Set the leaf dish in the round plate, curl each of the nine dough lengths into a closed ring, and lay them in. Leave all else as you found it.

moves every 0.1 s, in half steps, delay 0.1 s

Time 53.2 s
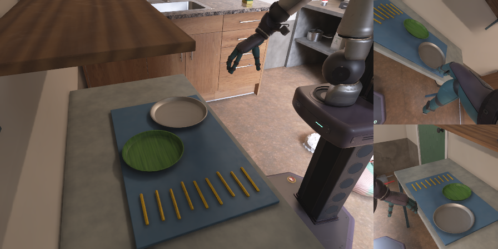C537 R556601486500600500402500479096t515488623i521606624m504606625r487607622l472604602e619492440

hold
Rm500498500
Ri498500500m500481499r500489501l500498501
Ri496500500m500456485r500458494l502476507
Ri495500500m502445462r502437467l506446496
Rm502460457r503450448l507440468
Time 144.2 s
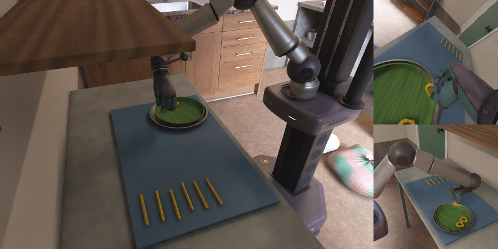C537 R480627451500600499533499406000t517536606i519551607m507543569r490541562l478540556e545533482

R471508546502500500500
R485508526
R494504511
hold
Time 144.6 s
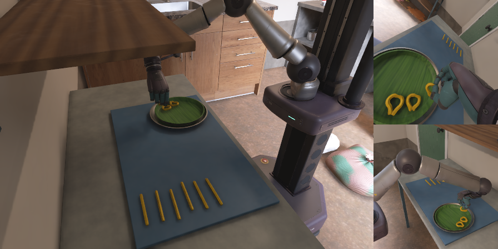C537 R474628461500600500534500406000t517536606i519551607m507543569r490541562l478540556e540539485

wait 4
R502498498
R503498496
hold
hold
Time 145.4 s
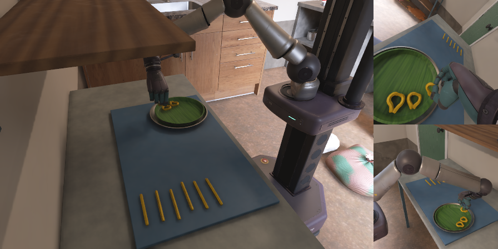C537 R474628461500600500534500406000t517536606i519551607m507543569r490541562l478540556e540539485

hold
R504514501
R504528499
R508538489
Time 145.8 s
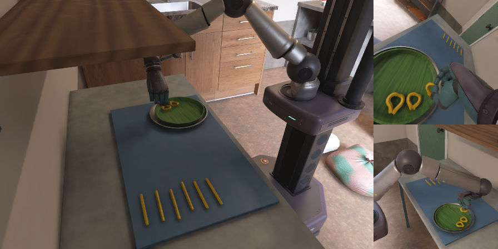C537 R474629461500600500534500406000t517536606i519551607m507543569r490541562l478540556e540539485

R510536479
R513536474
R511538474
R509536481
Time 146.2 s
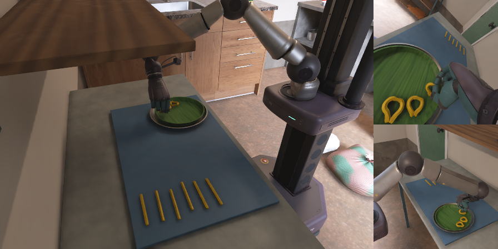C537 R475637457500600500534500406000t517536606i519551607m507543569r490541562l478540556e539541484

R506530487
R503518494
hold
hold
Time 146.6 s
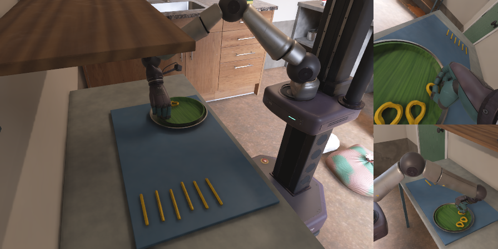C537 R476641456500600500534500406000t517536606i519551607m507543569r490541562l478540556e538543484

hold
R502498500
R502496500t500501500i500501500m500500501r500500501l501500501
Rt500498500i499506501m500500502r500500502l500500502
R502494500t500497501i499510501r500499503
R502478500t500497500m500500502r500500502l500500502
R502458500m500500502r500500502
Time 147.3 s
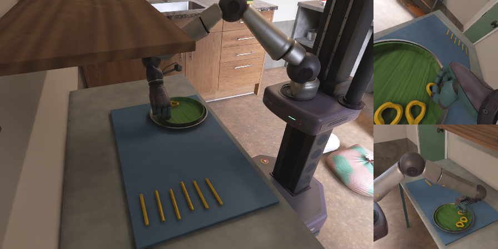C537 R476640456500600500534500406000t517535606i519556608m507543571r490540564l478540557e538543484

R502436500m500500502
R502430500m500500502l501500501
R502448500
hold
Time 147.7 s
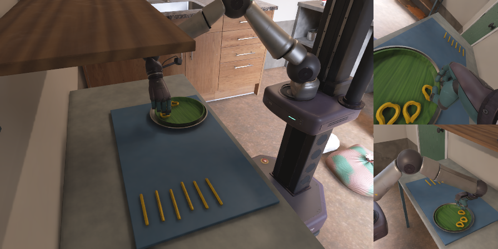C537 R476631456500600500534500406004t517533606i518561608m507543573r490540566l479540559e541538484

R502490500
hold
hold
hold
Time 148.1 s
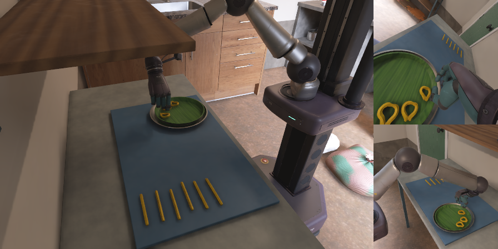C537 R476629456500600500534500406004t517533606i518561608m507543574r490540566l479540559e541538484

Rt500499502i499502502
Rt501493508i498510511
Rt501480517i497527517
Rt499463516i498535513
Rt499468509i499529504
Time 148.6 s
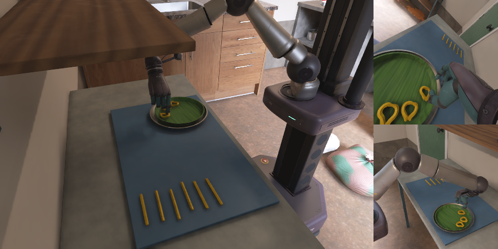C537 R476629456500600500534500406028t518519620i515581624m507543574r490540566l479540559e541538484

Rt497476499i500517498
hold
hold
hold
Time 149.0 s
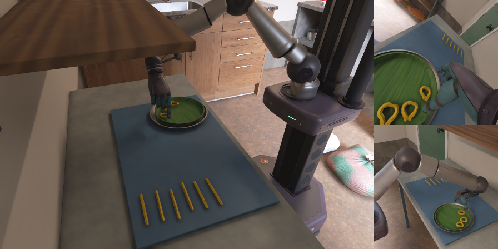C537 R476629456500600500534500406070t515489623i515605624m507543574r490540566l479540559e541538484

hold
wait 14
R514498470t500504501i500498501
R527498438t500517502i500488502
R542498400500498500500e518474456
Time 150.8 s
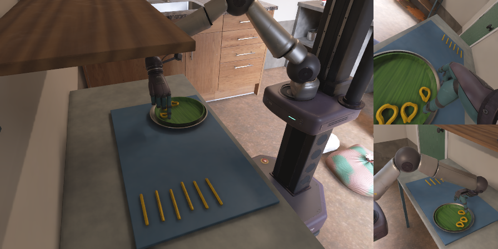C537 R477629454500600500534500406068t515490623i515603624m507543574r490540566l479540559e542537483

R552498381t500513500i500487500e519472449
R556498370500496500500t500510499i500491499e522472445
R559498366t500511500i500491500
R559498366t500506500i500495500
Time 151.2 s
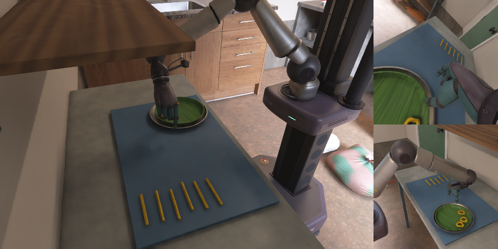C537 R485629434500600500535500407041t515509624i515586625m507543574r490540566l479540559e545533476

R559498366t500504500i500495500
R559498366498498500500t500502500i500495500
R559498364t500501500i500498500
R557498366t500505500i500494500m500500499r500500499l500500499
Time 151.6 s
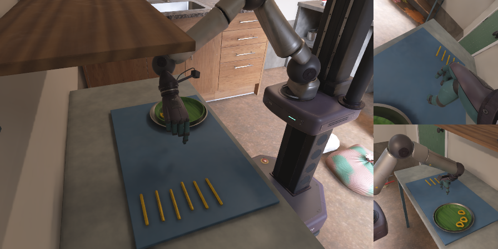C537 R494629412500600500536500407032t515514624i515580625m507543574r490540566l479540559e548530468

R557498366500498500500t500501500i500498500m499500500r500500501l500499500
R557500366t500505499i500493499m500500499r500500499l500500499
R559504366500498500500t500498500i500502500m500500501r500500501l500500501e508508432
R556510368498498502500e506514430
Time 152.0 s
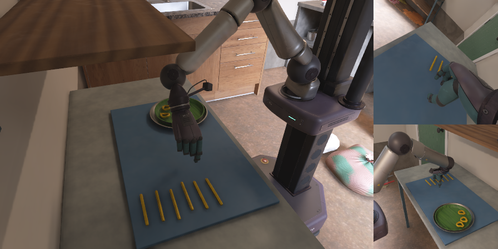C537 R503629389500600500537500407026t515518624i515575625m506543573r490540566l479539559e549530458

R556516372498498502500
R545524394i500501500
R537528421
R520528455
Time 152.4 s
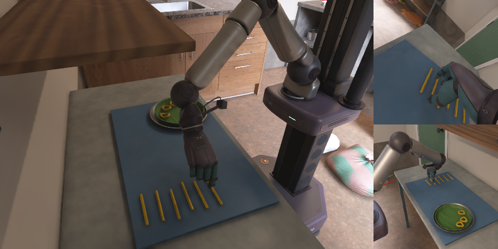C537 R512633367500600500538500408031t515515624i515578625m506543574r490540567l478539560e550533445

R510524479
hold
R502506500
hold
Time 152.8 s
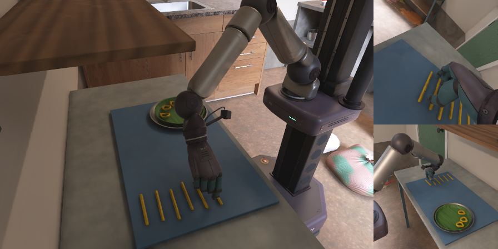C537 R514636364500600500538500408031t515515624i515578625m506543574r490540567l478539560e549535443

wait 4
R499498504
hold
hold
hold
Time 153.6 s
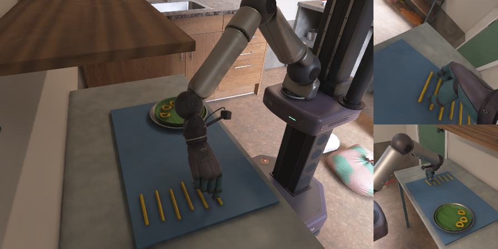C537 R514636364500600500538500408031t515515624i515578625m506543574r490540567l478539560e549535443

hold
R500504502t500488500i500512500
R500512502t500486500i500514500
R500516502t500488500
R503514505
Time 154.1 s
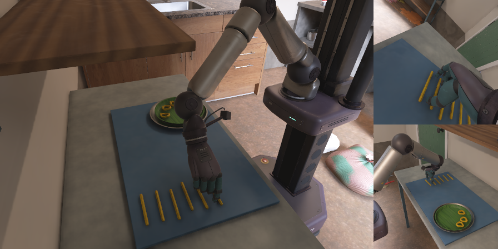C537 R513637364500600500538500408045t515506625i515588626m506543574r490540567l478539560e548536443

R513508508
R520502512i500501500
R528498513500502500500
R530498514
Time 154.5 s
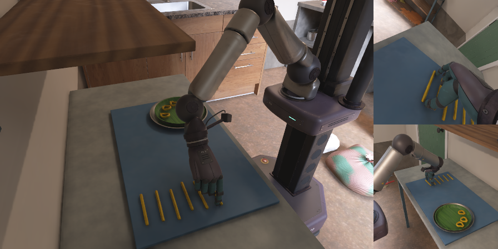C537 R515639365500600500538500408052t515501624i515592625m506543574r490540567l478539560e548536444

R528498513
R523500510
R515498507
R509500506
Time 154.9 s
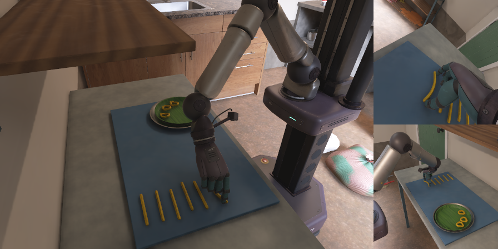C537 R519639367500600500537500407052t515501624i515593625m506543574r490540567l478539560e550533445

hold
hold
hold
R511498506t500511500i500488500
R521500510
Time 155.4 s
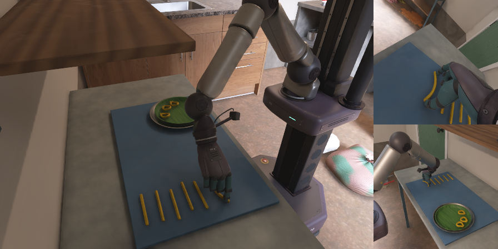C537 R520639367500600500538500407053t515501624i515593625m506543574r490540567l478539560e550533446

R528498511t500511500i500489500
R528498513t500510500i500489500
R525498511t500510500i500488500
R521498510t500509500i500487500
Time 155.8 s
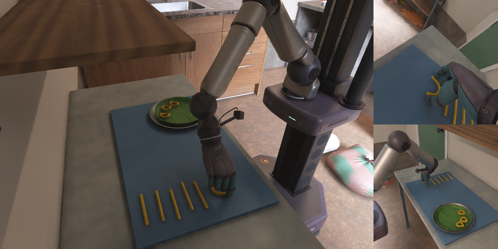C537 R524639369500600500538500407032t515514625i515579626m506543574r490540567l478539560e552531447

R515498507t500509500i500488500
Rt500510500i500494500
R506498503t500501499i500497499r500500499
Rt501501499i501496499m500500499l500500499
